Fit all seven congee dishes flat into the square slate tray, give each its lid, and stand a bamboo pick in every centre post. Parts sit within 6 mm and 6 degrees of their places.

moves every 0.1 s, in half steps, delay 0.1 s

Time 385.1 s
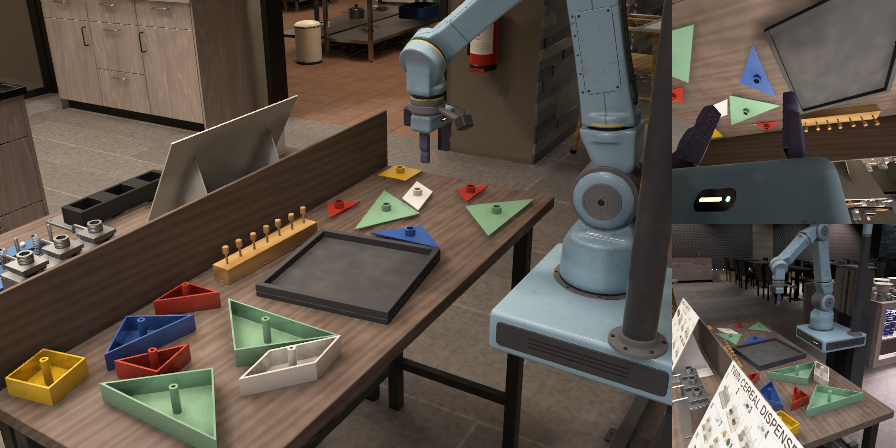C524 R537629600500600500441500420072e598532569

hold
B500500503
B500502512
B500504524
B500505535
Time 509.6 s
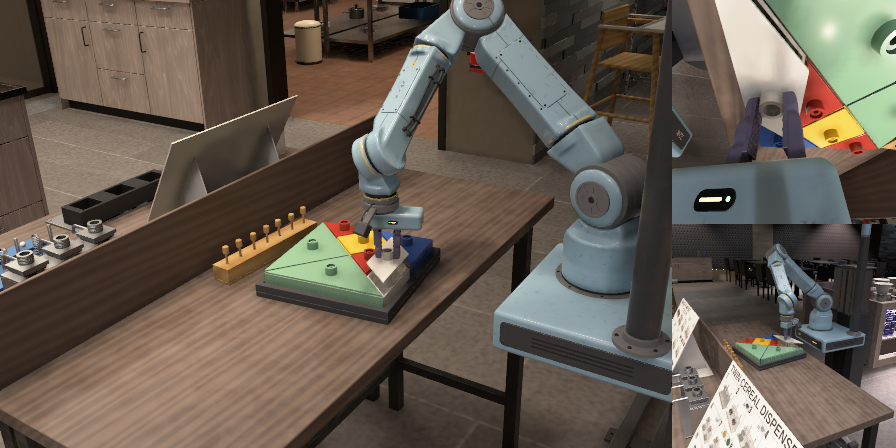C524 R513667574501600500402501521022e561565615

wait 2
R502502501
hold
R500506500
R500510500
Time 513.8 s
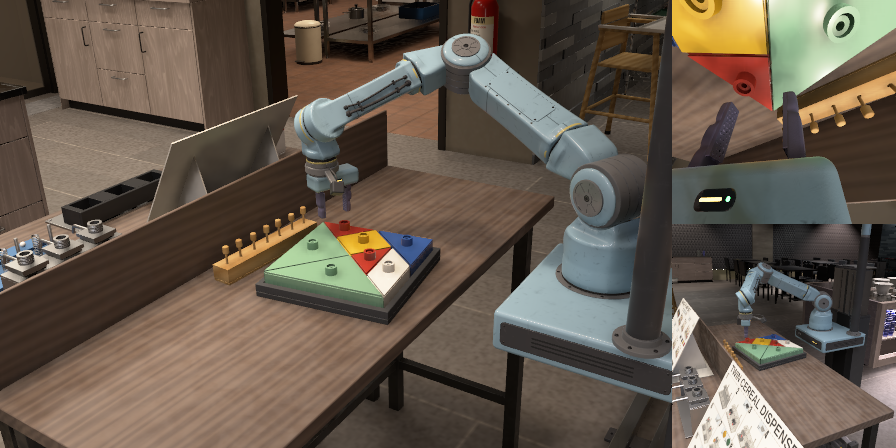C524 R484664620500600500418500443050e560593639

R446512578502460501500
R459510555502470501500
R471510537499480502500
R484506518499490502500
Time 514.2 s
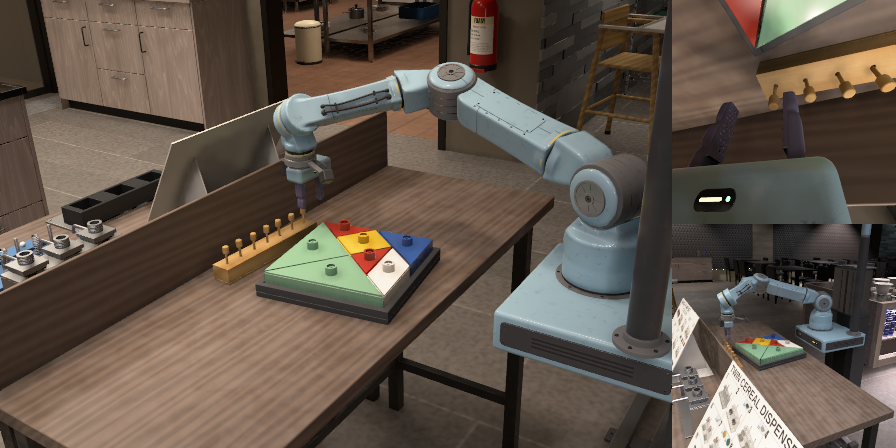C524 R473666638501600500438501422050e554606639

hold
R499500498502500501500
hold
R500500500
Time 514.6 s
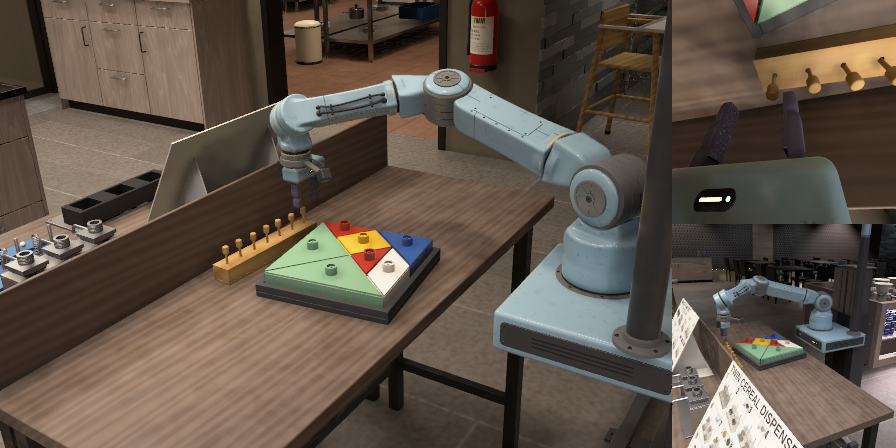C524 R472667640500600500442500419050e552608639

hold
R501510502500500500460
R504528507500500500460
R504532507500500500460
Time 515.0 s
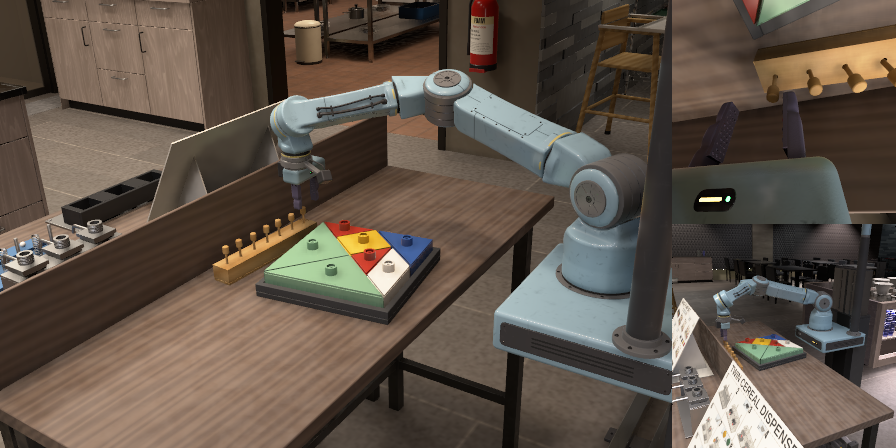C524 R472668640500600500442500419047e552609639

R503518505500500500460
R500504500500500500471
R500500500
R500498500
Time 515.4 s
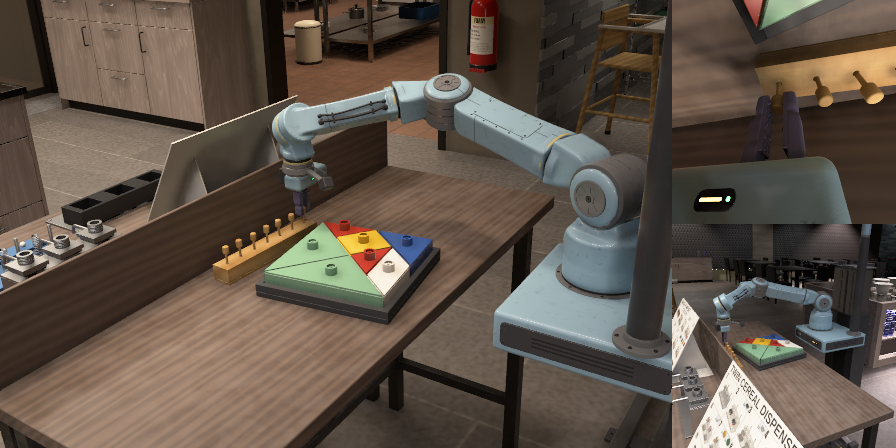C524 R472672641500600500442500419012e553611640

R500496500
R500490500
R500482500
R500470500
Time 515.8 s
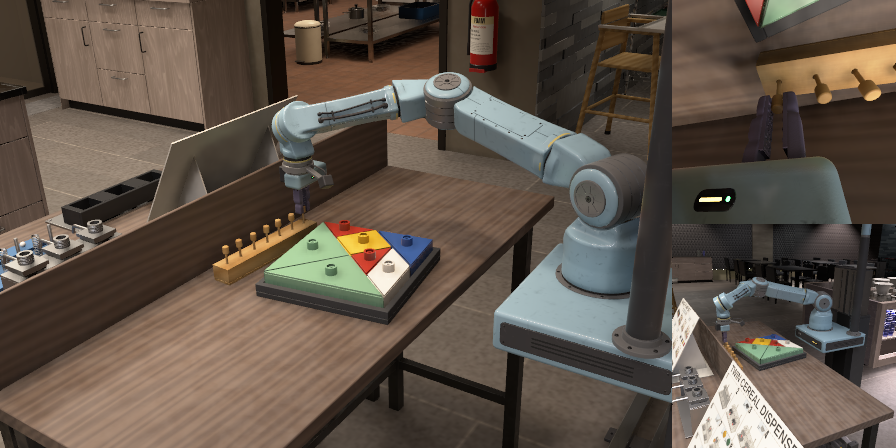C524 R472670641500600500442500419011e553610640

R500458500
R505448495
R516434488
R537440473e537450509
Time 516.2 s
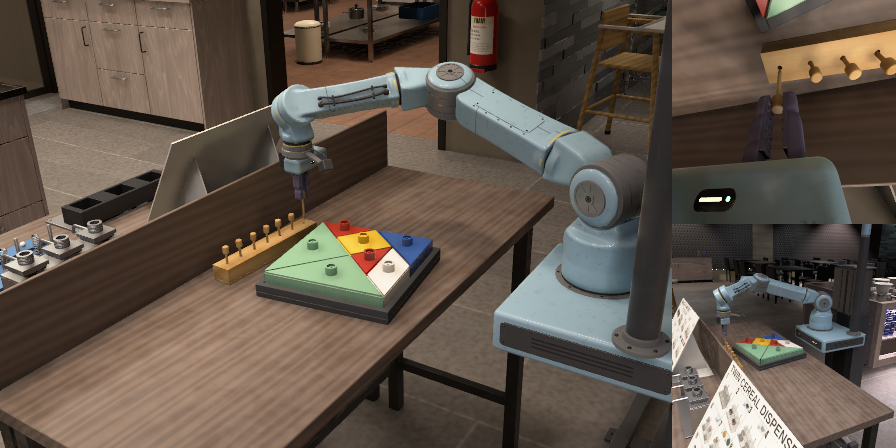C524 R473660640500600500442500419011e554605639

R563460454e557450520
R581480442e568450524
R591490435e571450520
R594496431e568452515
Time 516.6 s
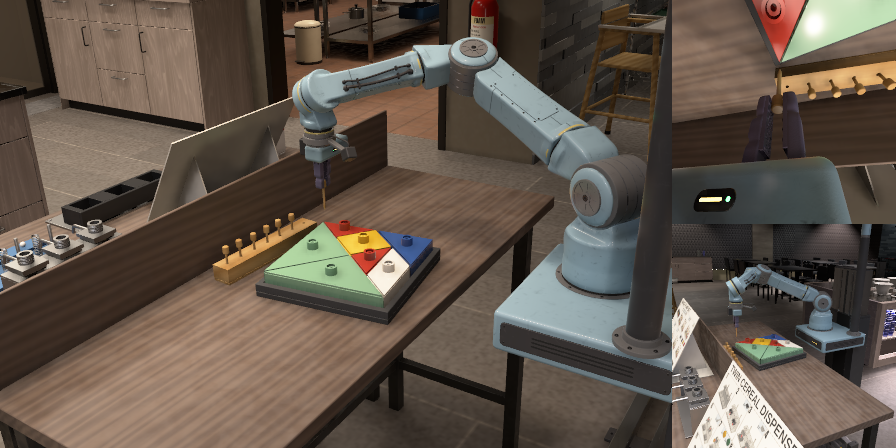C524 R487652630500600501441500419011e565593642

R597500430e563456512
R594504431e559460506
R594506431500500500500e554464501
R591508435e548468499
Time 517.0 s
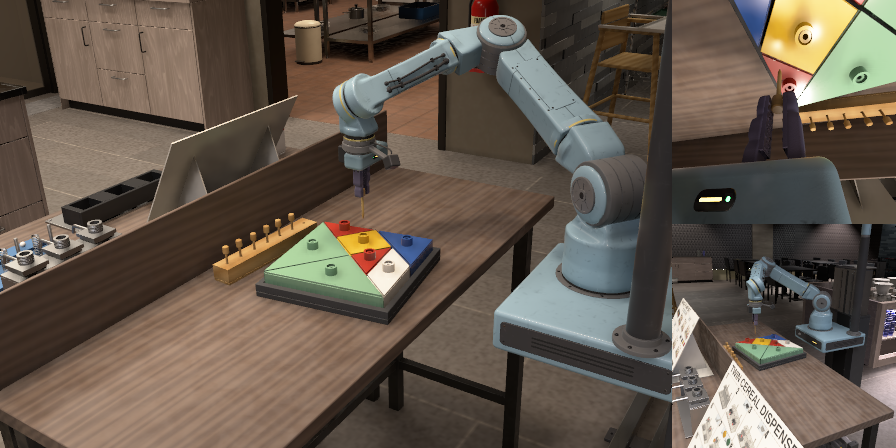C524 R508652614500600501441500419011e579583644

R582510440e538472496
R566512450e526480497
R548512464
R529508477
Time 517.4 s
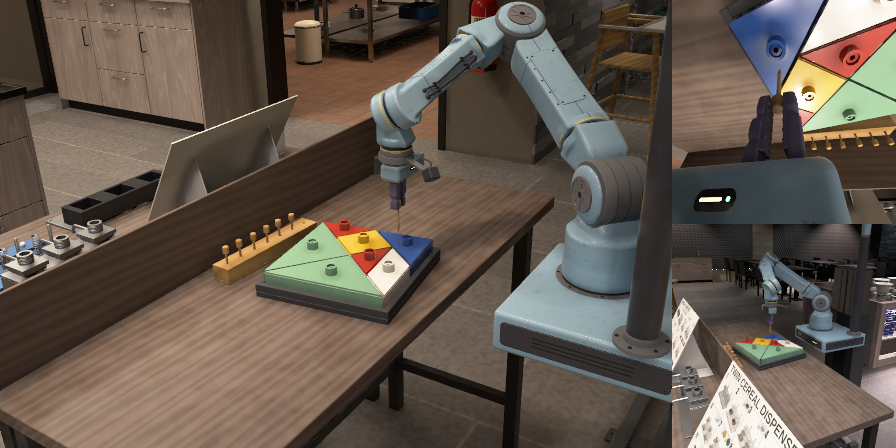C524 R524654602499600501441501419011e588577643

R513504489
hold
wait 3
R500502500
R499502502501500502500
